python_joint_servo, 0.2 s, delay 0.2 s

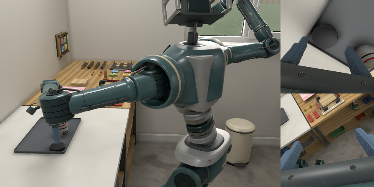R joints 87 132 -29 113 -43 93 -5, 182 -443 470, 72 19 -67, 20 -98 -6, 110. L joints 79 65 -89 101 -96 83 93, 447 342 62, -1 0 -100, 84 -54 -1, 77. Torso joints 426. Base. Camera -408 942 633, 54 -76 -36, -81 -59 1
right.servo_j([1.513, 2.310, -0.499, 1.977, -0.749, 1.625, -0.083])
right.gripper.move(0.110)
left.servo_j([1.382, 1.133, -1.554, 1.761, -1.680, 1.442, 1.632])
left.gripper.move(0.077)
torso.move(0.426)
base.move(0.000, 0.000, 0.000)

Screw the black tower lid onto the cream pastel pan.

left.servo_j([1.342, 1.142, -1.539, 1.763, -1.703, 1.424, 2.059])
